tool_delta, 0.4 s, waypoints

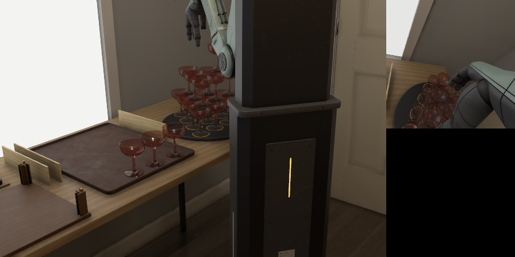R -4 339 1845, 1 100 1, -16 -1 99, 96, tips 20 -2 149, 31 113 150, 8 113 150, -13 49 79. Camera 1509, -1 35 94, 100 3 0

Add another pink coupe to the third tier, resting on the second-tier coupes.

R585402573501501500499t500500500i500500500m500500500r500500500
